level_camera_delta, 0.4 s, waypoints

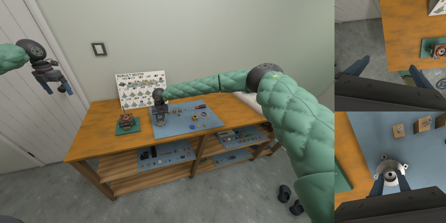R -49 563 601, 0 100 0, 97 1 25, 35. L -599 312 553, 0 100 0, 100 0 -7, 110. Camera 1460, 0 63 78, 100 0 0

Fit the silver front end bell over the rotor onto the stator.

R472382497500491499491 L500499499500500500500
